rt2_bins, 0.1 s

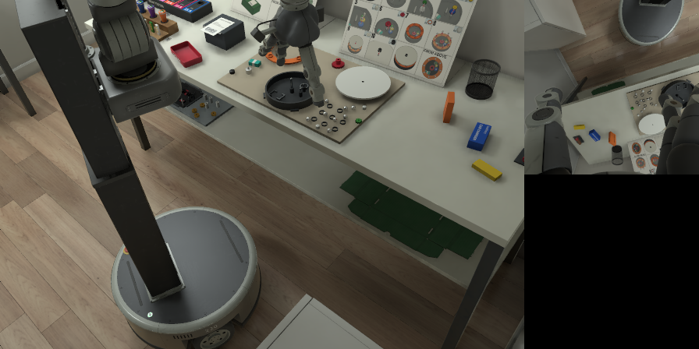R 381 -346 1219, 0 0 -100, 0 100 0, 152, tips 0 -93 176, 30 124 158, 0 90 178, -30 124 158. Base. Camera -29 -1152 1847, 24 65 -72, 90 -43 -9

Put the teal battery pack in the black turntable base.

0 128 128 128 128 128 128 0 128 128 128 128 128 128 128 128 128 128 128 128 128 128 128
